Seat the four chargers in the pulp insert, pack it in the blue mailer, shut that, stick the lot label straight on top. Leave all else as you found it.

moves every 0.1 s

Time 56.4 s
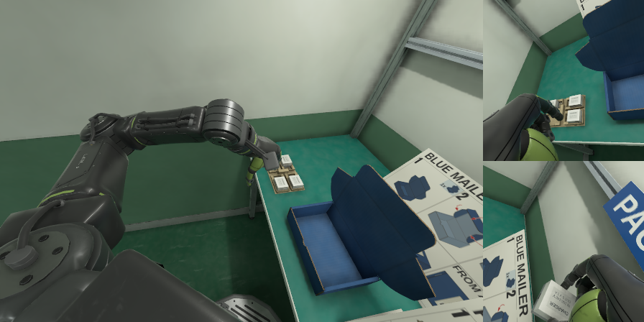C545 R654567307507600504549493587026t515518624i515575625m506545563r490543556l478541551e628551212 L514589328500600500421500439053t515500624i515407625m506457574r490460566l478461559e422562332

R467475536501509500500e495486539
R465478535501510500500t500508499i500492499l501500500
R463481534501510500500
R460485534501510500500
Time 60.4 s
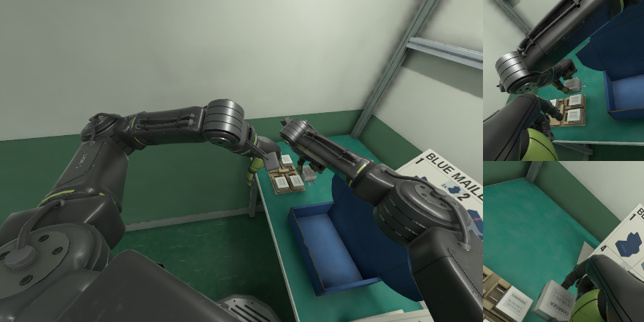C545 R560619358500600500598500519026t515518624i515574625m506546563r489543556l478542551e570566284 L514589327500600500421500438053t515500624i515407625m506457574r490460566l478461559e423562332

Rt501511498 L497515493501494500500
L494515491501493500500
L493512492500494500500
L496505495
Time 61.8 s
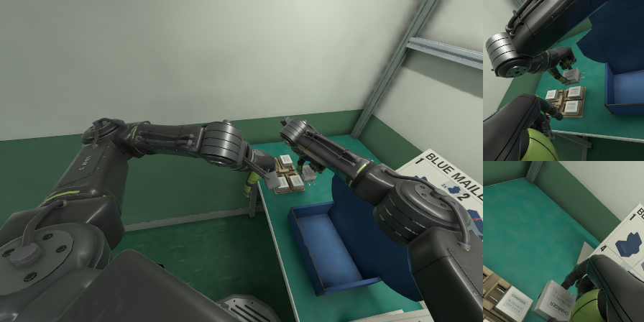C545 R560619358500600500598500519026t515518624i515574625m506546563r489543556l478542551e570566284 L512596324500600500428500431054t515500624i515406625m506457574r490460566l478461559e422564331

B503507499
B507518498
B511529497
B515538496
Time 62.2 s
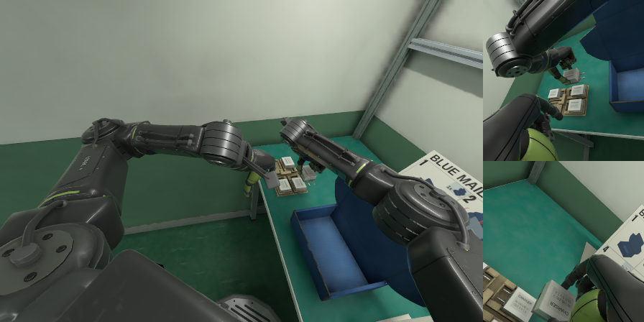C545 R560619359500600501598500519026t515518624i515574625m506546563r489543556l478542551e568566286 L512596325500600500428500431054t515500624i515406625m506457574r490460566l478461559e420564333

B518545495
B520551494
B521554494
B521554494
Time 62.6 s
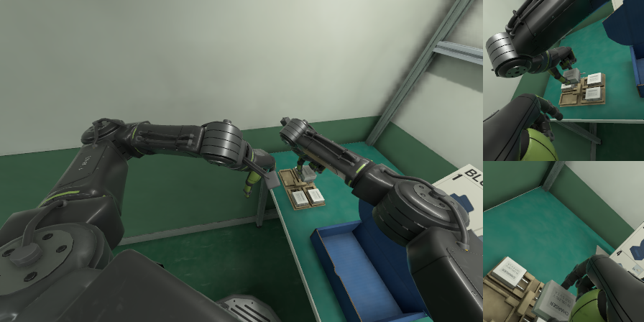C545 R560619359500600500598500519026t515518624i515574625m506546563r489543556l478542551e570566284 L512596325500600500428500431054t515500624i515406625m506457574r490460566l478461559e422564331

B520552495
B518548495
B516541495
R502498497 B513532496
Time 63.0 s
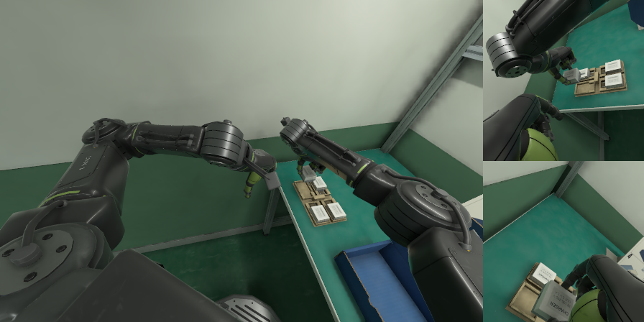C545 R561619358500600500598500519026t515518624i515574625m506546563r489543556l478542551e571565283 L513596324501600500428500431054t515500624i515406625m506457574r490460566l478461559e423564330

B509523498
B504512499
hold
hold
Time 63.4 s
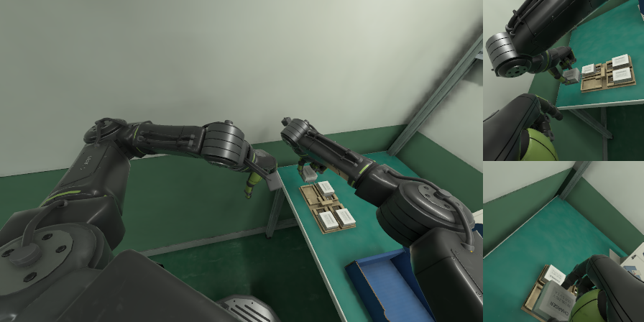C545 R561619357500600500598500519026t515518624i515574625m506546563r489543556l478542551e572565282 L513596323500600500428500431054t515500624i515406625m506457574r490460566l478461559e424564330

hold
hold
hold
hold
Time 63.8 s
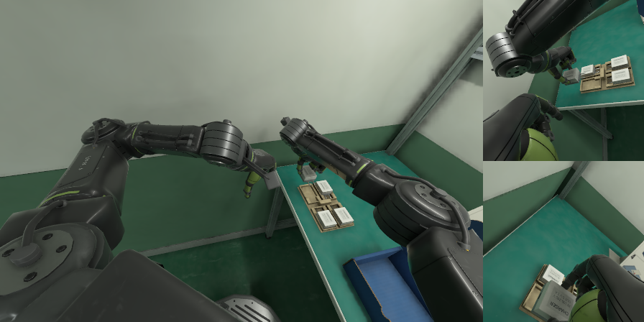C545 R560619358500600500598500519026t515518624i515574625m506546563r489543556l478542551e570566284 L512596324500600500428500431054t515500624i515406625m506457574r490460566l478461559e422564331

hold
hold
hold
R502500498
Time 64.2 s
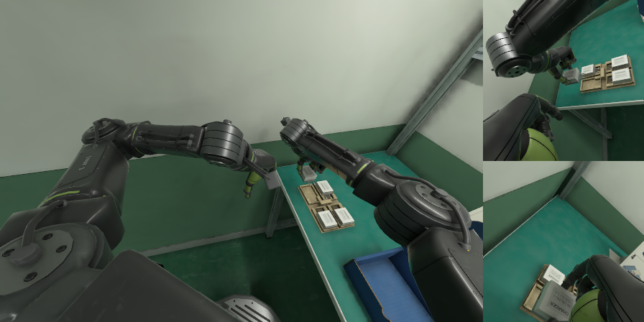C545 R561619358500600500598500519026t515518624i515574625m506546563r489543556l478542551e570566284 L512596324500600500428500431054t515500624i515406625m506457574r490460566l478461559e422564331

R506508497
R513517496
R521527497
R527532498
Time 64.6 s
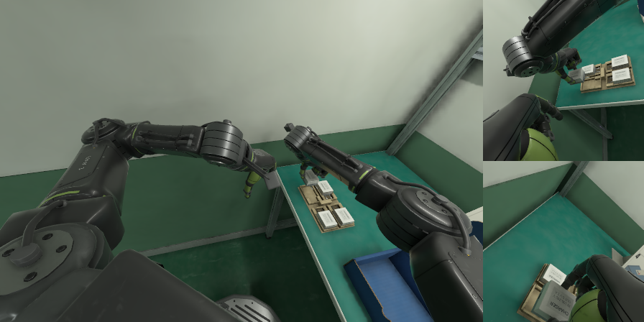C545 R566626358500600500598500519026t515518624i515574625m506546563r489543556l478542551e573569282 L512596324500600500428500431054t515500624i515406625m506457574r490460566l478461559e422564331

R521530497
R512523496
R505512497
R502503497
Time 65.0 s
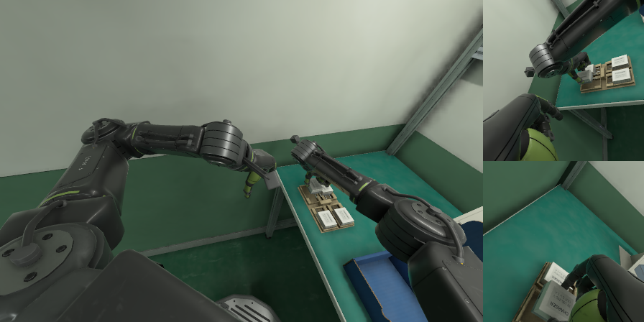C545 R572637357500600500598500519026t515518624i515574625m506546563r489543556l478542551e574575280 L512596324500600500428500431054t515500624i515406625m506457574r490460566l478461559e422564331

hold
hold
R496504499500500499500
R493510500499500498500
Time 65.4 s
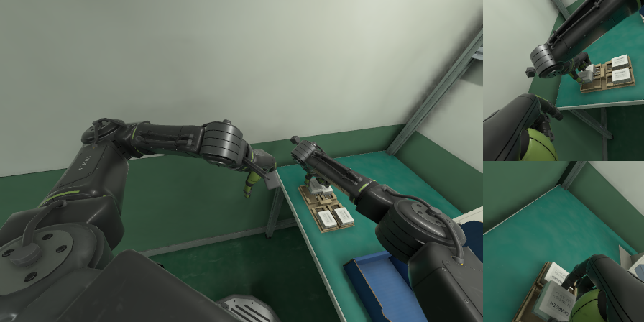C545 R572638357501600500598499519026t515518624i515574625m506546563r489543556l478542551e573575281 L512596324500600500428500431054t515500624i515406625m506457574r490460566l478461559e422564331

R494511499499500498500
R498508499
R500507498
R500508498
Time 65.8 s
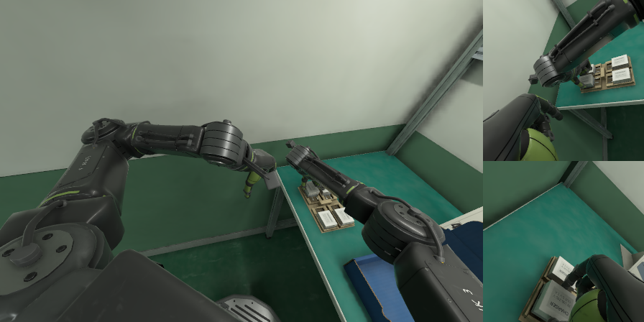C545 R570643357503600499598498519026t515518624i515574625m506546563r489543556l478542551e569577281 L512596324500600500428500431054t515500624i515406625m506457574r490460566l478461559e422564331

R500509498
R500509498
hold
R500501498
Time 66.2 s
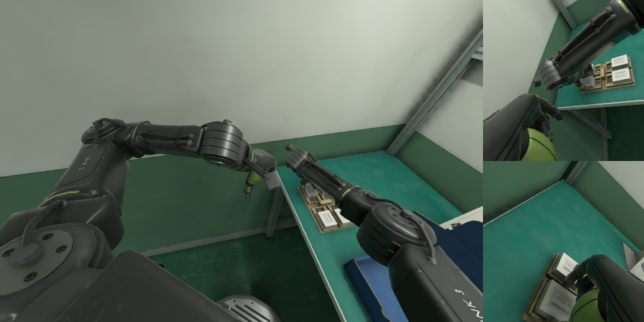C545 R570646357503600499598498519026t515519624i515574625m506546563r489543556l478542551e567579281 L512596324500600500428500431054t515500624i515406625m506457574r490460566l478461559e422564331

Rt500512499i501487498
hold
Rt500510499i501490499 L500500500t500499500i500501500
Rt500503500i500497500 L499504508
R500500498t500499500i500501500 L497510517500499500500
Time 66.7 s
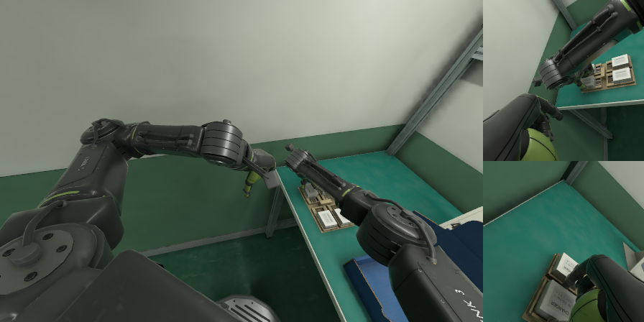C545 R570646358502600499598498519027t515518624i515575625m506546563r489543556l478542551e567579281 L512597326500600500428500431053t515499624i515407625m506457574r490460566l478461559e421565331

R501495498t500497500i500503500 L495518528500498500500
R501488498t500495500i500505500 L493525537500498500500t500501500
R503478496t501482500i501517500m500499505r500498504l501498503e514488500 L492527543500498500500
R506471490t500484500m500498507r500499504l500499503e525484497 L492526545501498500500
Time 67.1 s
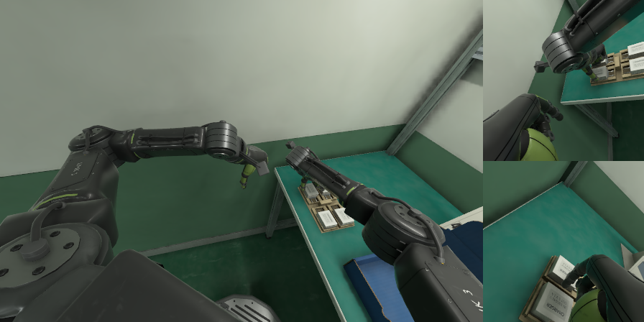C545 R570641357503600499598498519038t515511625i515583626m506545564r490542557l478542551e570577281 L509607341500600499430500429053t515500624i515407625m506457574r490460566l478461559e415568327

R514467479500499500500t500489500m500498507r500498507l501498506 L492526542
R520468469500497500500m500500506l500499503 L492527537501499500500
R522468462500493501500m500500504r500500503l501498503 L494525526
R520469459499490501500m500500503r500500502l501499503 L497520515
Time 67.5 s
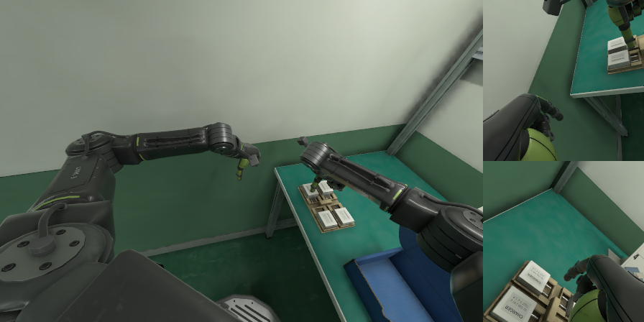C545 R577628346503600500597497524053t515500625i516594625m506544573r490540563l478539556e591571273 L506619358500600500431500428053t515500624i515407625m506457574r490460566l478461559e413571325

R517470457499488501500r500500502 L499511506
R513470457499487501500e542483466
R510471456499486501500r500500501e538483464
R509473455499485501500e534484462
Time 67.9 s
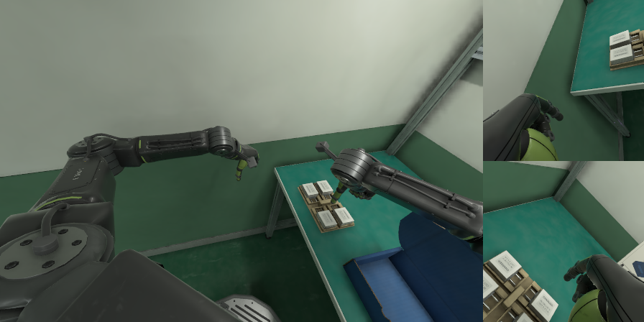C545 R583616328502600500591498542053t515500625i516594625m506543574r490540565l479539559e610564258 L506622360500600500431500428053t515500624i515407625m506457574r490460566l478461559e413572325

R507475453500486501500l500500501e531486459
R506477452500486501500e527488457
R505482453499486500500e523491457
R504488456499487500500e519493458 L500499499
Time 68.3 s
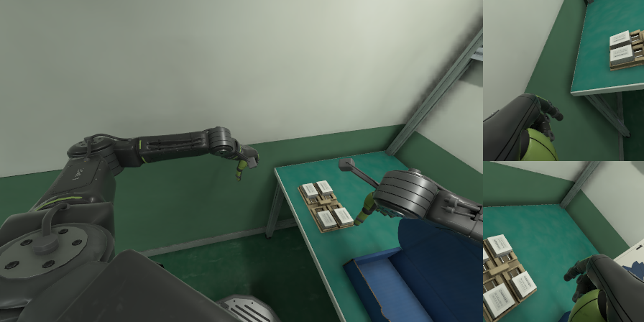C545 R585607308502600501580498560053t515500625i516594625m506543574r490541566l479539560e621560240 L506622360500600500431500428053t515500624i515407625m506457574r490460566l478461559e412572325

R503497466499492501500e513497467
R502503477499496501500e507501478
R500504488e503501490
hold
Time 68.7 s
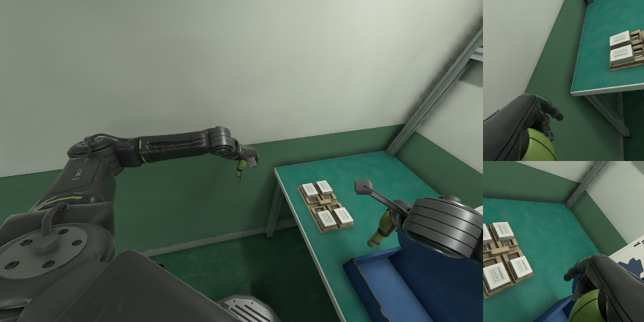C545 R586607298501600500575499566053t515500625i516594625m506543574r490541566l479539560e625559230 L506622360500600500431500428053t515500624i515407625m506457574r490460566l478461559e413572325

hold
hold
R500499499
hold
hold
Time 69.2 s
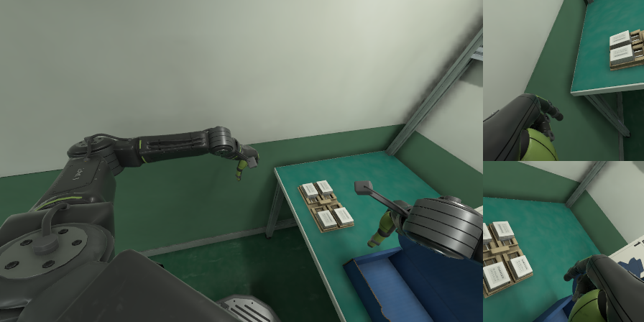C545 R586607298501600500575499566053t515500625i516594625m506543574r490541566l479539560e625559230 L506622360500600500431500428053t515500624i515407625m506457574r490460566l478461559e413572325

L499498499
hold
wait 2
B500500497
B499501488
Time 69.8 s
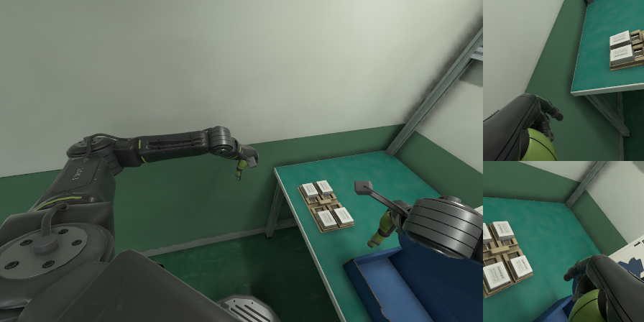C545 R586607298501600500575499566053t515500625i516594625m506543574r490541566l479539560e625559230 L505622360500600500431500428053t515500624i515407625m506457574r490460566l478461559e412572325

B497502475
B495503462
B494504451
B494505442
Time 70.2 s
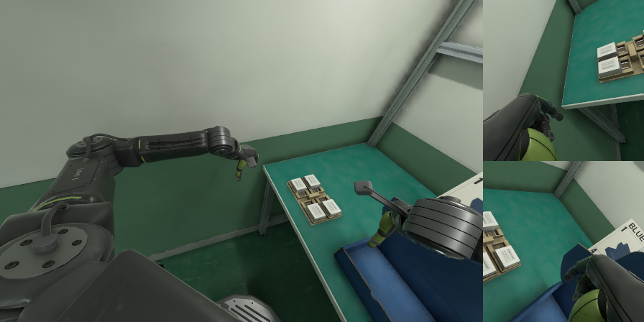C545 R586607297501600500575499566053t515500625i516594625m506543574r490541566l479539560e625559230 L505622360500600500431500428053t515500624i515407625m506457574r490460566l478461559e412572325

B493506434
L500500500 B492506427
B492506424
B492506424
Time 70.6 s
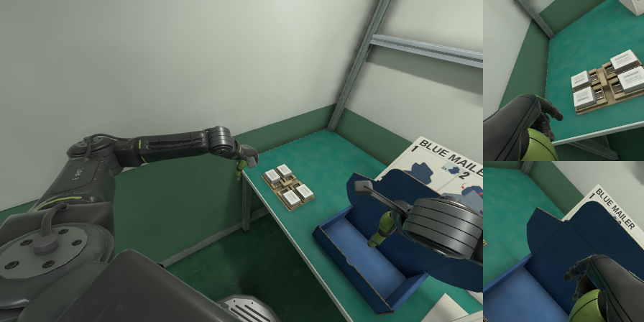C545 R586607298501600500575499566053t515500625i516594625m506543574r490541566l479539560e625559230 L505622360500600500431500428053t515500624i515407625m506457574r490460566l478461559e412572325

B492507424
B492506428
B493505434
B494505443
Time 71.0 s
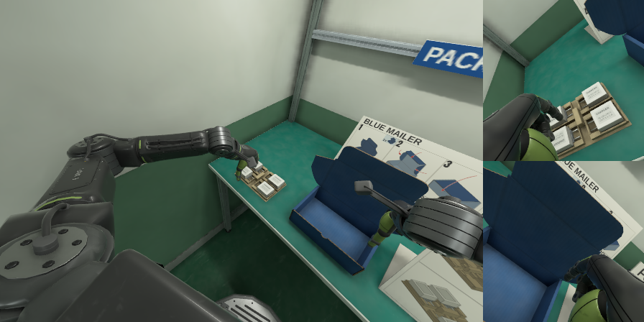C545 R586607298501600500575499566053t515500625i516594625m506543574r490541566l479539560e625559230 L506622360500600500431500428053t515500624i515407625m506457574r490460566l478461559e413572325

B495504453
B496503464
B497502477
B499501490
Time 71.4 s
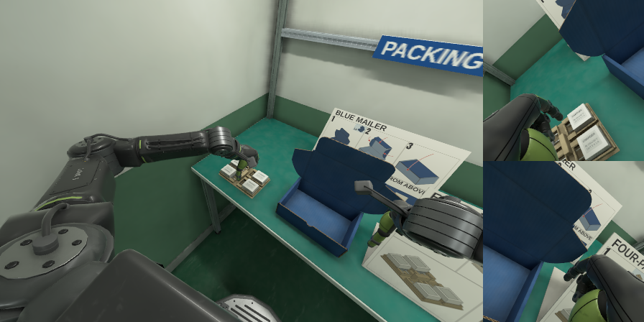C545 R586607298501600500575499566053t515500625i516594625m506543574r490541566l479539560e625559230 L505622360500600500431500428053t515500624i515407625m506457574r490460566l478461559e412572325

hold
hold
hold
hold
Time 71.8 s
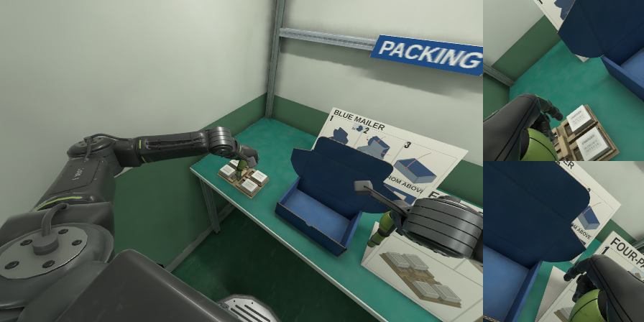C545 R586607298501600500575499566053t515500625i516594625m506543574r490541566l479539560e625559230 L505622360500600500431500428053t515500624i515407625m506457574r490460566l478461559e412572325

hold
R505490493500497500500 L498501506
R511481487500494500500 L497505515500499500500
R520477478500490501500 L495514522
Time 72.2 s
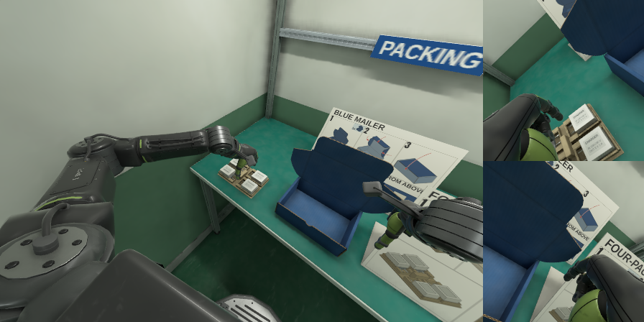C545 R588604295501600500572499569053t515500625i516594625m506543574r490541566l479539560e627557224 L505623363500600500431500427053t515500624i515407625m506457574r490460566l478461559e413572325

R527476471500487501500 L493523526500499500500
R529472467500485500500 L490524528500498500500
R528469467500485500500 L489519528
R526469468500487501500 L491515522501499500500
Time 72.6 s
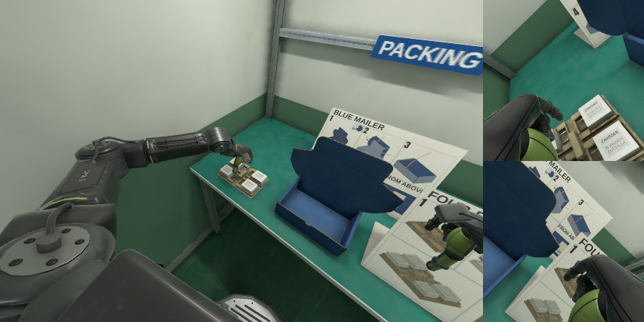C545 R600592282501600500556500583053t515500625i516594625m506543574r490541566l479539560e627552196 L501633376500600499433500426053t515500624i515407625m506457574r490460566l478461559e415575326

R523472471500489501500 L494512514501499500500
R518482477500492500500 L497507507
R513492483500495500500
R507497490
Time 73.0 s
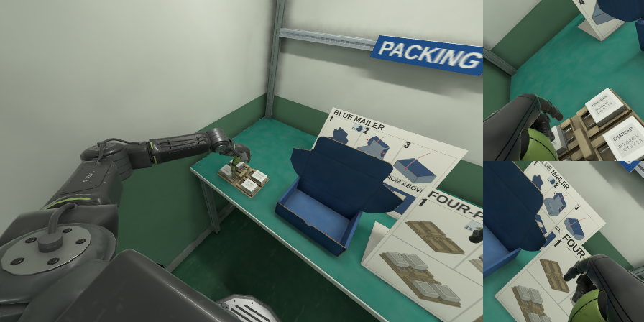C545 R609584272500600500545500589053t515500625i516594625m506543574r490541566l479539560e622551178 L500636380500600500433500425053t515500624i515407625m506457574r490460566l478461559e416576326

R502499496500499500500
hold
hold
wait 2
R498499499
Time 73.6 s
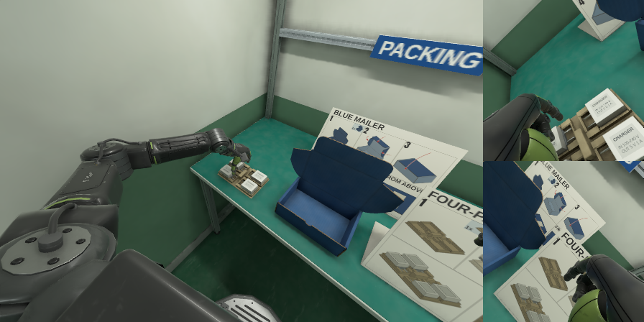C545 R609584271500600500544500590053t515500625i516594625m506543574r490541566l479539560e621551177 L500636380500600500433500425053t515500624i515407625m506457574r490460566l478461559e416577326

hold
R498499500
hold
hold
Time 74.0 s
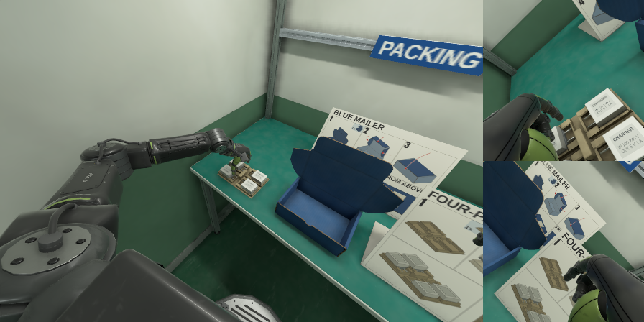C545 R609584272500600500544500590053t515500625i516594625m506543574r490541566l479539560e621551177 L500636380500600500433500425053t515500624i515407625m506457574r490460566l478461559e416577326

hold
L503509499t500488500i500511500
L505518498
L504522498t500489500i500511500
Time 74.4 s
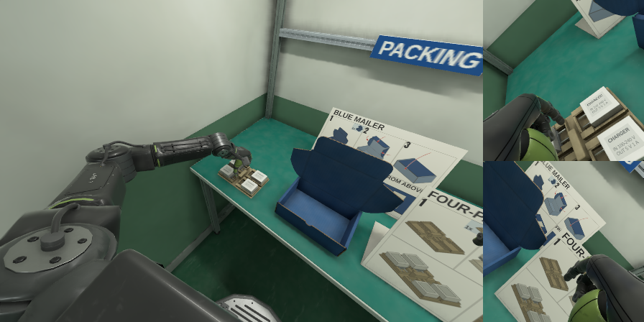C545 R609584272500600500544500590053t515500625i516594625m506543574r490541566l479539560e621551177 L502641380500600500433500425038t515490625i515417626m506457574r490460566l478461559e418579326

L501520499t500490500i500509500
L500517499t500497500i500505500
L499513499t500498500i500504500
L499507499t500498500i500501500
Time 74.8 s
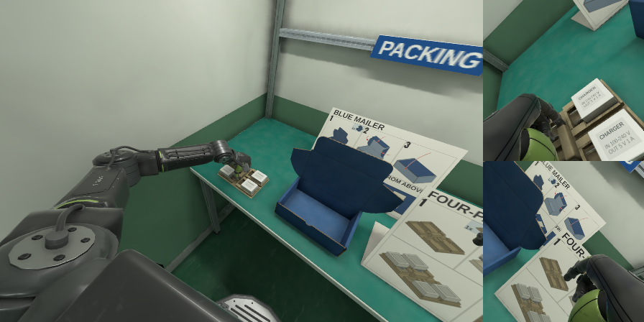C545 R609584272500600500544500590053t515500625i516594625m506543574r490541566l479539560e621551177 L502648380500600500433500425030t515485625i515423626m506457574r490460566l478461559e419582325

Lt500496500
Lt501491499i501511499m500500499r500500499l500500499
Lt502481496i503521495m500500497r500500497l501500497
Lt502479495i503524494
Lt501484497i502518496m500500497r500500497l501499497
L500499499t501488498i501513497m500500497r500500497l501499497
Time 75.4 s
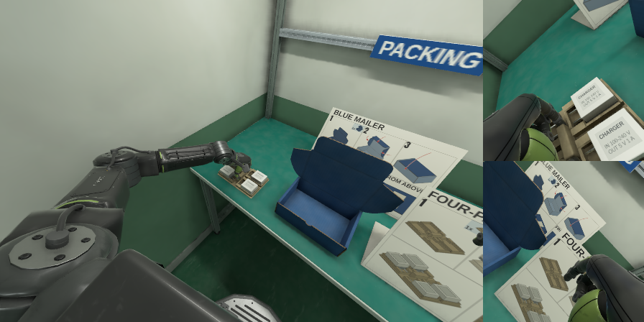C545 R609584272500600500544500590053t515500625i516594625m506543574r490541566l479539560e621551177 L502649380500600500434500425026t515482624i516425625m506457571r490460563l479461556e419582325

L500497499t501491499i501511498m500500497
L501488498t501493499i501509499m500500497r500500497l500500498
L504477496t500494499i500508499m500500497l500500498e498489504
L512469489i500507499m500500497r500499497l500500498
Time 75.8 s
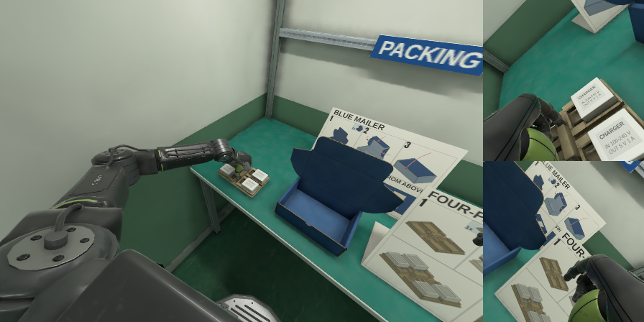C545 R609584271500600500544500590053t515500625i516594625m506543574r490541566l479539560e621551177 L503644379500600500433500425028t515483624i515425625m506456567r490460559l479460553e419580326

L521466481t500494499i500506499m500500497l500499498
L528467474m500499498
L531470471r499498499
L532475469m500499499l500499500
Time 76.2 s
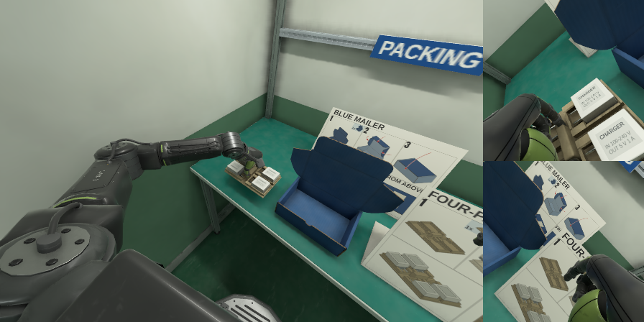C545 R609584272500600500544500590053t515500625i516594625m506543574r490541566l479539560e621551177 L514631369500600500433500425029t515484624i515425625m506456564r490459557l479459552e423578328

L533478469t500490499i501509499
L534482467e527500509
L535485466e531501508
R499499499 L537488467e535503507
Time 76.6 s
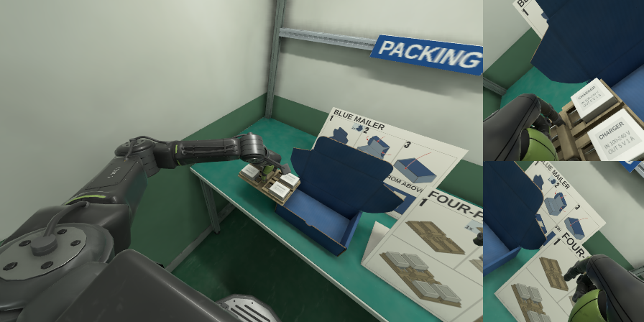C545 R609584272500600500544500590053t515500625i516594625m506543574r490541566l479539560e621551177 L528624355500600500433500425028t515483624i515425625m506455564r490458557l478458552e434579332

L539491468t501493499r500499499e539505505
L539494469499501500500i501508499r500499500e542507502
L540495471t501494499i501507499m500500501r500500501e543505500
L541498472t500494499i501506499l500501501e546504498
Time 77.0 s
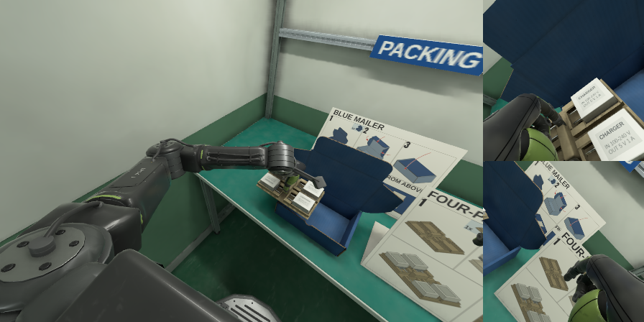C545 R609585271500600500544500590053t515500625i516594625m506543574r490541566l479539560e621551177 L545622341500600500433499426029t515484624i515425626m506455564r490457557l478458552e451581333

L542499474m500501502r500501501e546503495
L540501477t500493499e544503492
L537502480t500491499i500508499e540503490
L527507485t500490499i500509499m500499499r500499499e529505491
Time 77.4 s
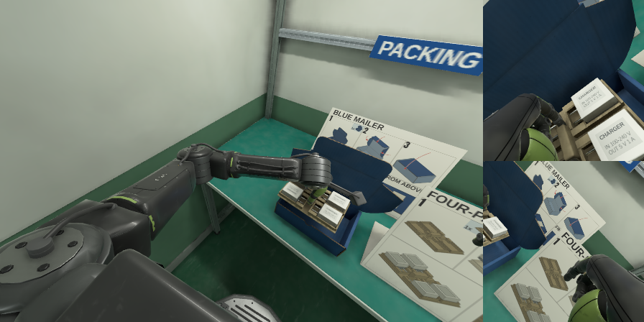C545 R608585272500600500544500590053t515500625i516594625m506543574r490541566l479539560e621551177 L563623331499600500433499426028t515484624i515425625m506456566r490458558l478459552e470583330

L516509491m500499498l501499499e517505493
L506506497t500492499e507503496
L501501499t500493500i501508499e503501498
Lt500495500i501507499m500500501e501500500
